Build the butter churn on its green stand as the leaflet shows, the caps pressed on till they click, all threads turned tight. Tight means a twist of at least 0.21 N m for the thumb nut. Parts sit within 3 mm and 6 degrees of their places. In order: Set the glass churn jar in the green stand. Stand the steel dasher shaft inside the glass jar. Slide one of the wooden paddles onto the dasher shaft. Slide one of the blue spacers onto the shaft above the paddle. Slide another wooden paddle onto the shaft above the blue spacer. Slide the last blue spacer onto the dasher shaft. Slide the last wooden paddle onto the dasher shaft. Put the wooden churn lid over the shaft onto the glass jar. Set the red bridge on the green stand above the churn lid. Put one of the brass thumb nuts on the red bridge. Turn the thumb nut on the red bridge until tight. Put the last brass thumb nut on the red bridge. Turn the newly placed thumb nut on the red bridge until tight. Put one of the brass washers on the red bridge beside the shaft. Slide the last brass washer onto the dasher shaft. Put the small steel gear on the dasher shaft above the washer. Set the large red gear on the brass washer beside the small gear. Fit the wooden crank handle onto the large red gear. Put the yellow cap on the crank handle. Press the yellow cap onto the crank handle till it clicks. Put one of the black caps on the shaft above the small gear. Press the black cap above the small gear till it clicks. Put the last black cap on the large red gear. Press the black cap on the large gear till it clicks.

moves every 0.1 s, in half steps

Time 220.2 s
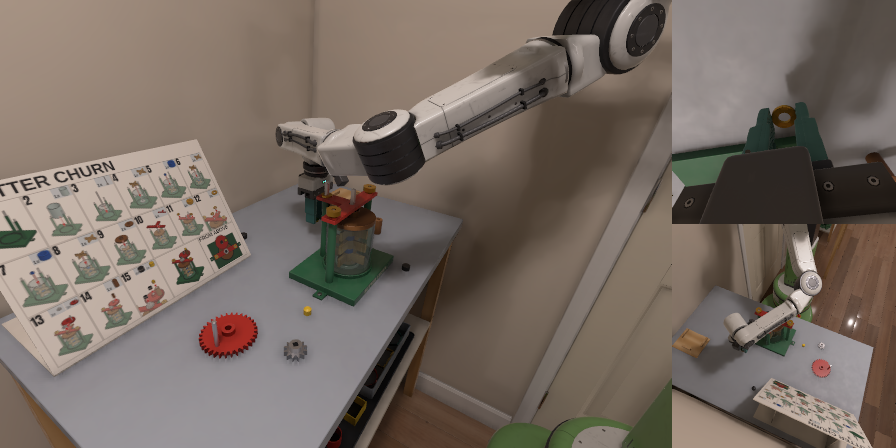C527 R494601458500600500553500585024e524531383

R533408478e492468458
R538410471e497470453
R542414463e500470449
R543418455
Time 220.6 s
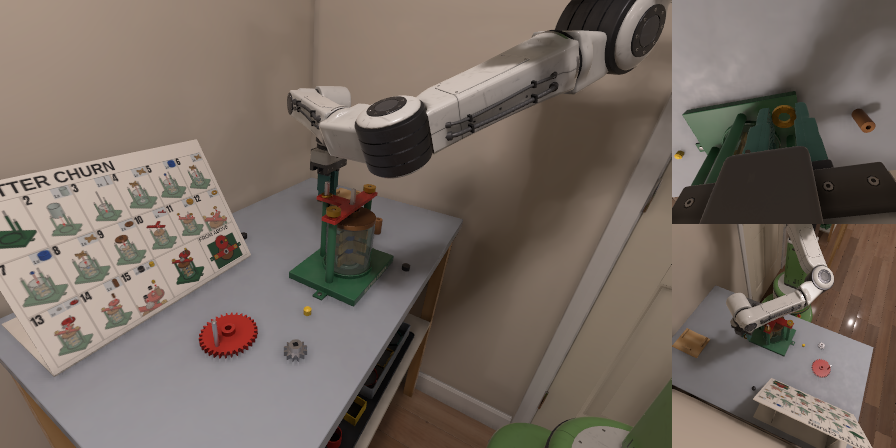C527 R502582451499600500553500585024e523525373

R540420449
R537420446
R533420443
R528424438e508444438
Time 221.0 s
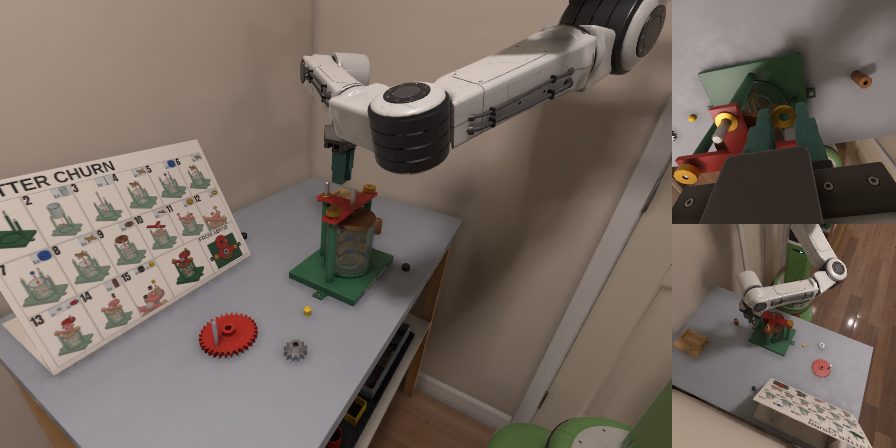C527 R510566440500600500553500585024e526519361

R522434429e514432429
R513458419e531456424
R508482418e543482427
R504496436
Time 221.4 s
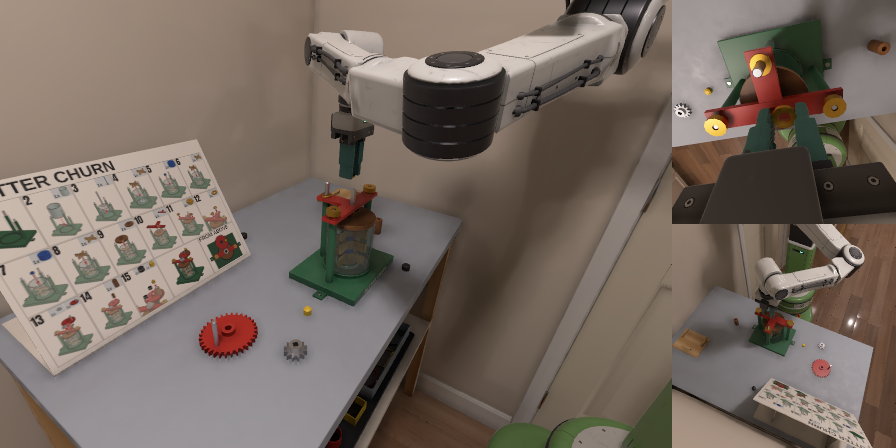C527 R512558425500600500553500585024e532510345

R502498456
R502500478
hold
hold
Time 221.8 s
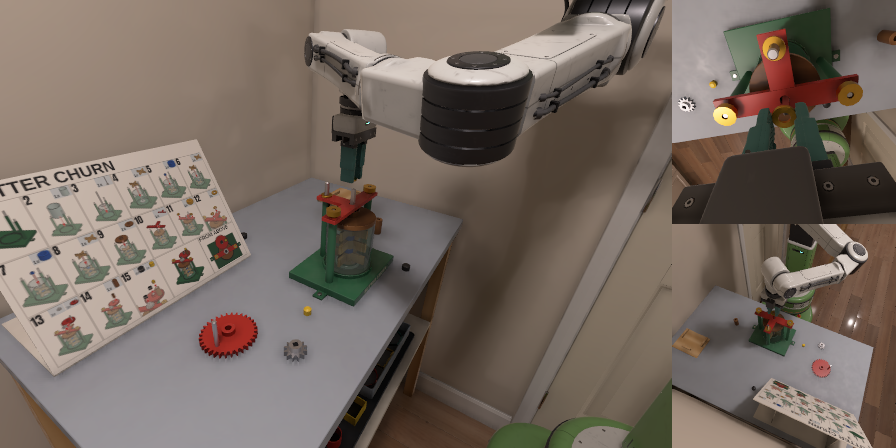C527 R513558419500600500553500585024e536509340

hold
R500502500
R502506498
R505508497
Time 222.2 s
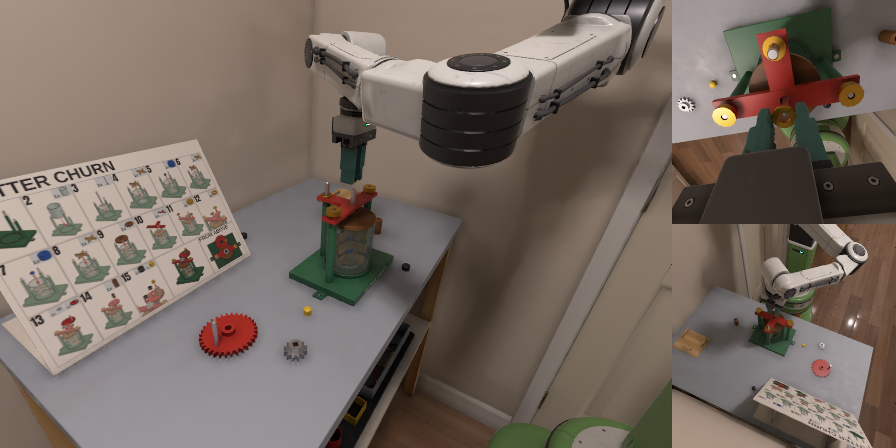C527 R513559419500600500553500585024e536510340

R507508497
R507510497
R507510497
R506508499
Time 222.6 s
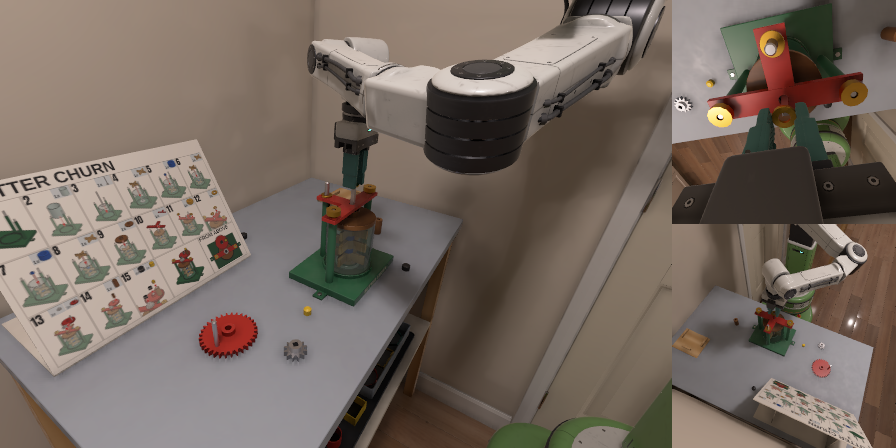C527 R514561418500600500553500585024e537511339

R504510499
R502512498
R500512500
R500510500
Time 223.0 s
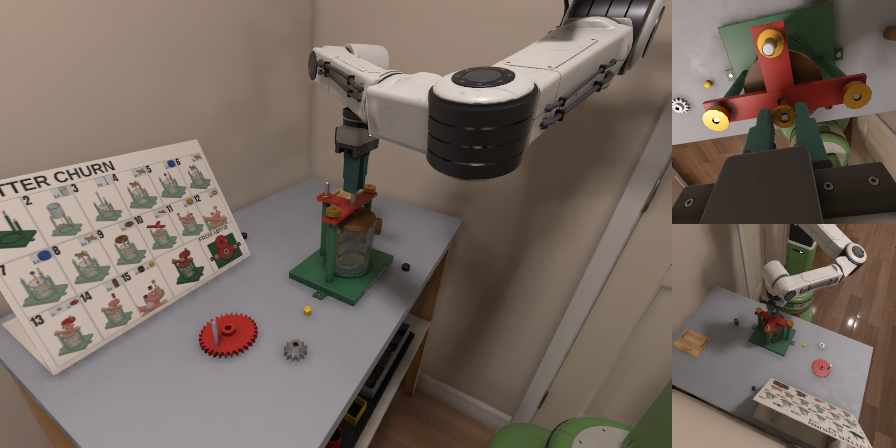C527 R514564418500600500553500585024e538513339

R500506500
hold
hold
R500512500
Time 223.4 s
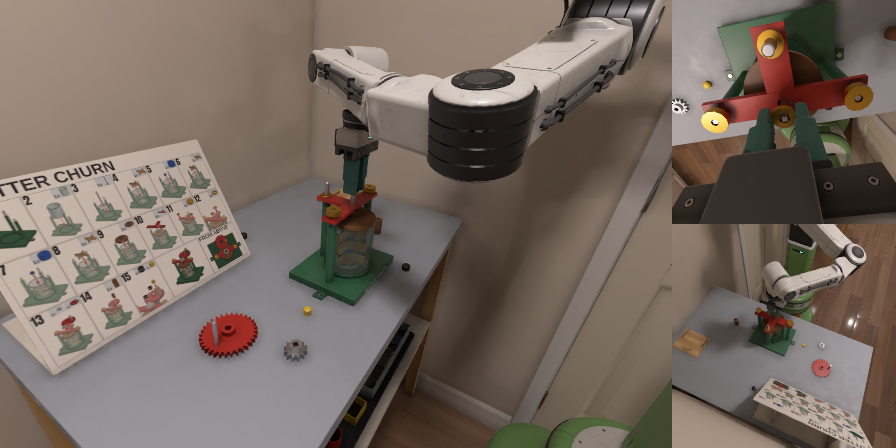C527 R514565418500600500553500585024e538513339

R500526500
R500532500
R502530500500500500510
R502518500
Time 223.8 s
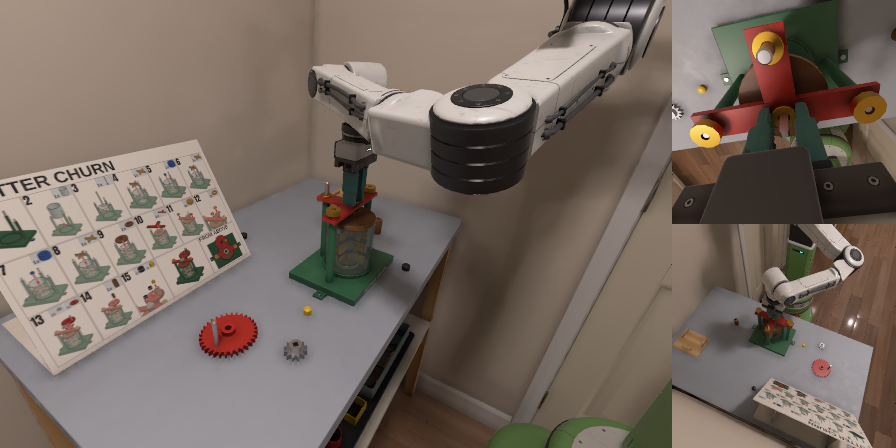C527 R515571418500600500553500585024e539517339

hold
hold
hold
hold
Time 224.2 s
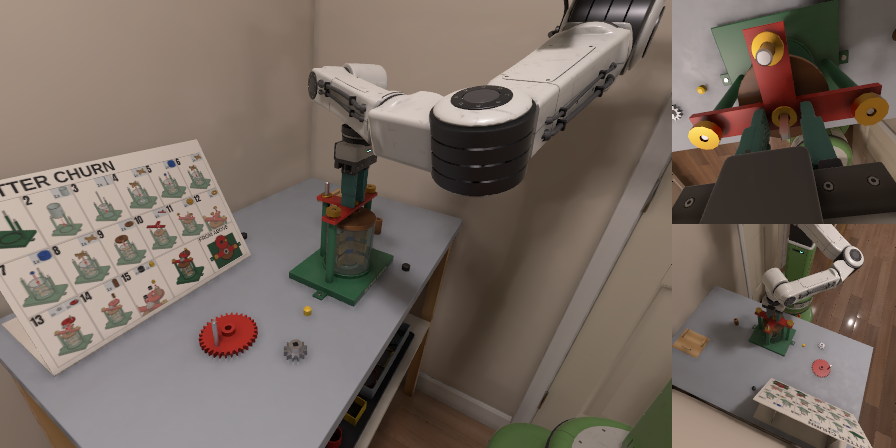C527 R515571418500600500553500585034e539517339

hold
R500500500
hold
hold
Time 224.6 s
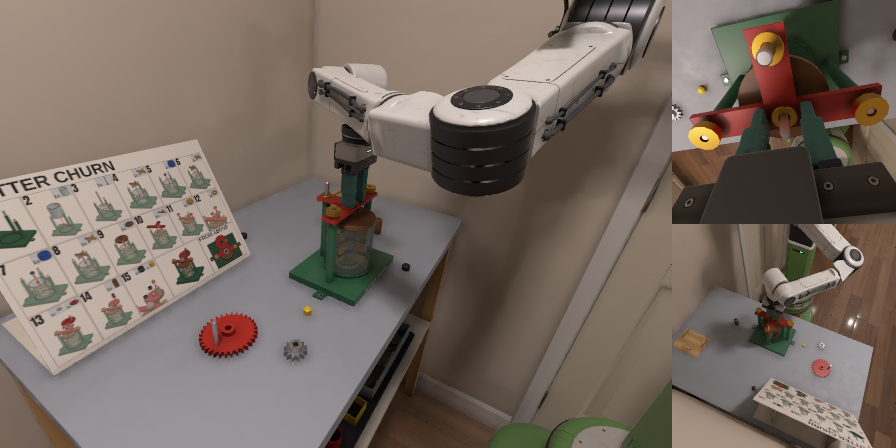C527 R515571418500600500553500585034e539517339

R500482500e494484499
R500462498500500500504
R499442484
R499438465
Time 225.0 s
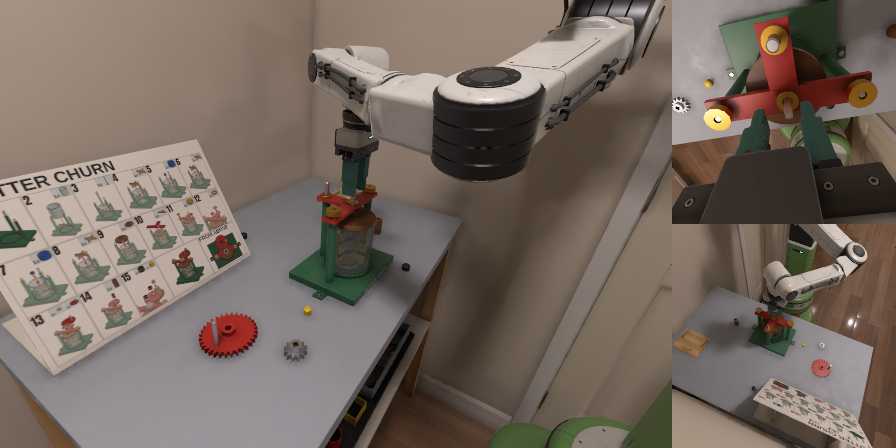C527 R514564417500600500553500585034e539513338

R496458434
R493490407
R487510396e576492435
R483522399e574494443
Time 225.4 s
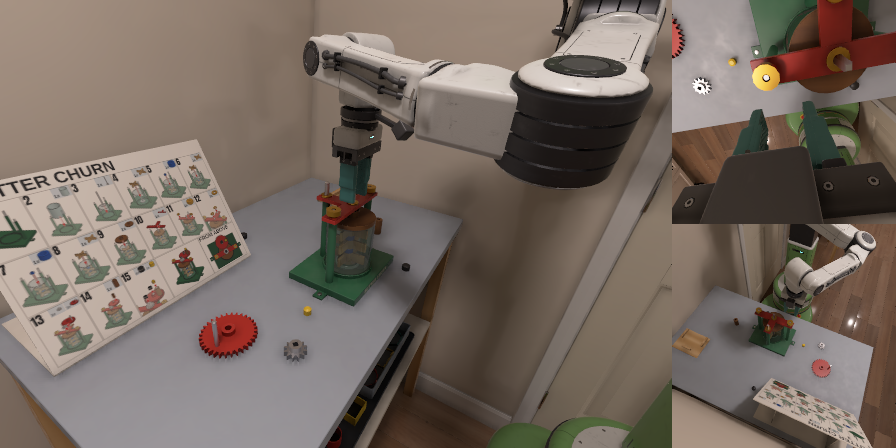C527 R512561397500600500553500585038e551509326

R477538408
R471554415
R470566425
R468574431
